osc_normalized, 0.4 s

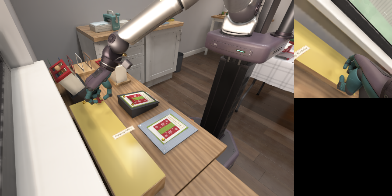R 709 -148 112, 0 -1 -100, 100 -1 0, 11, tips 17 28 106, 17 66 108, 6 43 74, -10 40 66, -22 39 59. Base. Camera 855 337 486, -49 -63 -60, -79 62 0

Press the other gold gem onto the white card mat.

[0.202, -0.380, -0.073, 0.000, 0.000, 0.000, 0.77, 0.000, 0.000, 0.000, 0.000, 0.000, 0.000, 0.000, 0.000, 0.000, 0.000, 0.000, 0.000, 0.000, 0.000, 0.000, 0.000, 0.000, 0.000]
